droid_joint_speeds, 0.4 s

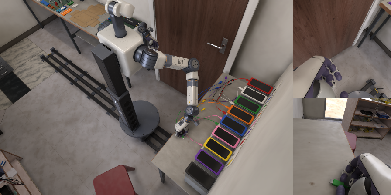R joints 58 21 135 98 -95 -40 101, -14 -593 778, -17 -33 -93, -90 43 1, 2, tips 18 33 107, 19 55 110, 7 44 68, -10 40 61, -21 40 55. L joints 15 27 -27 126 52 -96 54, 365 63 946, -51 -44 -74, -86 21 47, 14, tips 17 -26 106, 17 -67 108, 7 -43 74, -10 -40 66, -21 -39 60. Torso joints 769. Base. Camera -452 -866 2104, 31 45 -84, 72 -69 -10

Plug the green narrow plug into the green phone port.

[0.07, -0.04, -0.14, 0.17, 0.08, -0.10, -0.16, 1.00, 0.000, -0.008, 0.004, -0.001, 0.006, 0.003, 0.000, 0.000, -0.009, 0.000, 0.001, -0.004, -0.002, 0.002, -0.006, -0.01, 0.00, 0.00, 0.00, -0.01, 0.01, 0.00, 0.85, 0.000, 0.000, 0.000, 0.000, 0.000, 0.000, 0.000, 0.000, 0.000, 0.000, 0.000, 0.000, 0.000, 0.000, 0.000, 0.003, 0.000, 0.000, 0.000]
